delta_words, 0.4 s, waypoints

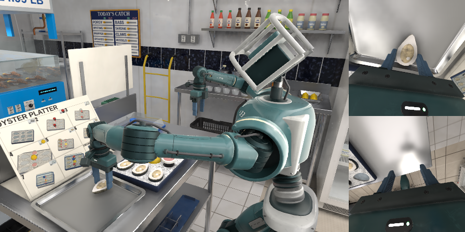R 136 423 1230, 1 100 -1, 56 0 83, 67. L -253 544 757, 0 100 0, -86 0 51, 52. Base. Camera 576, 1 34 94, 100 -2 0

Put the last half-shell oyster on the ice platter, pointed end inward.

R left 22 down 1 away 4 tipaway 2 tipleft 2 close 17 L right 3 up 21 away 3 tipaway 0 close 6 B500500500
